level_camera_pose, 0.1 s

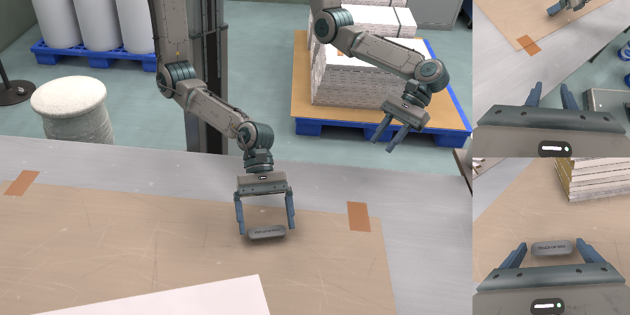R 74 724 605, 12 59 -80, -99 -1 -15, 101. L 386 679 848, -56 71 -44, -62 0 78, 37. Camera 754, 1 65 76, 100 -1 0
R519681401512559420401499485101 L597670462444571456438500578037

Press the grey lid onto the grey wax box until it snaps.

R518674405 L596670462444571456438500578037
